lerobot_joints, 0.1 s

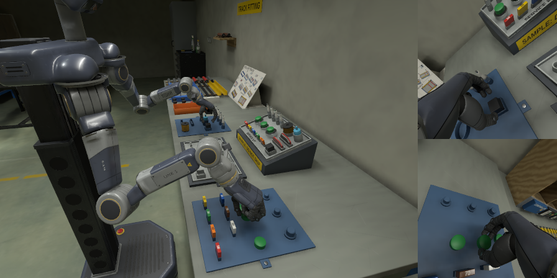R joints 64 30 -48 98 12 -83 18, 490 -417 44, -1 0 -100, 87 -49 -1, 24, tips 15 26 124, 24 65 125, 6 64 125, -10 40 62, -21 39 56. L joints 62 44 -70 101 31 -77 19, 523 272 60, 0 1 -100, -100 0 0, 41, tips 15 -19 125, 24 -74 125, 7 -75 125, -10 -40 66, -21 -39 59. Torso joints 600. Base. Camera 286 -843 544, 19 86 -47, 98 -22 -1
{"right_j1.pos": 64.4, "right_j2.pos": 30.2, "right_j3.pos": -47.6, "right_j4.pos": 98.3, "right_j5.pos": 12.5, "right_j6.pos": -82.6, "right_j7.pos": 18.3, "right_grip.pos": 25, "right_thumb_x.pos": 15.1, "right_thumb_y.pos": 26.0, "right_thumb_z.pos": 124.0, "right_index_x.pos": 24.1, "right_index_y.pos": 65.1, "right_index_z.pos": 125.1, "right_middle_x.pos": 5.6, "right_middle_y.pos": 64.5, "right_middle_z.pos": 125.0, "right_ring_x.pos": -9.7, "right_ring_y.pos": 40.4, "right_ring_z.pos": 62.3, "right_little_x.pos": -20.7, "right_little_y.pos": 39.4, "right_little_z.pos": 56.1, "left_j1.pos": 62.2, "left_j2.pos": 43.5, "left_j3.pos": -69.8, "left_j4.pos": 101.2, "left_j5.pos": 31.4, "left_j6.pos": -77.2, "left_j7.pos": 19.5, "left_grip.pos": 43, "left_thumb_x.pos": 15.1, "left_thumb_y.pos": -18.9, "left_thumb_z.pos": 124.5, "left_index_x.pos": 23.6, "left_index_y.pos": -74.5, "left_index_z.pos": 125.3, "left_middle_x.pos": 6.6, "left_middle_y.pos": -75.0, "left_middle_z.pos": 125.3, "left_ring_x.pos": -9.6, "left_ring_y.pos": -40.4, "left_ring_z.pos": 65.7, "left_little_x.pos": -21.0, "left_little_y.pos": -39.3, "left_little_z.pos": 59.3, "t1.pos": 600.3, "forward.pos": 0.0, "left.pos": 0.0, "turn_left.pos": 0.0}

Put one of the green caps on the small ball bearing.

{"right_j1.pos": 61.1, "right_j2.pos": 31.1, "right_j3.pos": -48.4, "right_j4.pos": 103.9, "right_j5.pos": 12.4, "right_j6.pos": -88.6, "right_j7.pos": 21.1, "right_grip.pos": 10, "right_thumb_x.pos": 17.0, "right_thumb_y.pos": 42.1, "right_thumb_z.pos": 119.5, "right_index_x.pos": 23.0, "right_index_y.pos": 56.2, "right_index_z.pos": 123.3, "right_middle_x.pos": 5.4, "right_middle_y.pos": 57.2, "right_middle_z.pos": 122.5, "right_ring_x.pos": -9.7, "right_ring_y.pos": 40.4, "right_ring_z.pos": 59.3, "right_little_x.pos": -20.7, "right_little_y.pos": 39.4, "right_little_z.pos": 54.1, "left_j1.pos": 62.2, "left_j2.pos": 43.5, "left_j3.pos": -69.7, "left_j4.pos": 101.1, "left_j5.pos": 31.4, "left_j6.pos": -77.1, "left_j7.pos": 19.4, "left_grip.pos": 44, "left_thumb_x.pos": 15.0, "left_thumb_y.pos": -18.5, "left_thumb_z.pos": 124.5, "left_index_x.pos": 23.6, "left_index_y.pos": -75.9, "left_index_z.pos": 125.3, "left_middle_x.pos": 6.1, "left_middle_y.pos": -75.9, "left_middle_z.pos": 125.2, "left_ring_x.pos": -9.6, "left_ring_y.pos": -40.4, "left_ring_z.pos": 65.5, "left_little_x.pos": -20.8, "left_little_y.pos": -39.3, "left_little_z.pos": 59.4, "t1.pos": 600.1, "forward.pos": 0.0, "left.pos": 0.0, "turn_left.pos": 0.0}
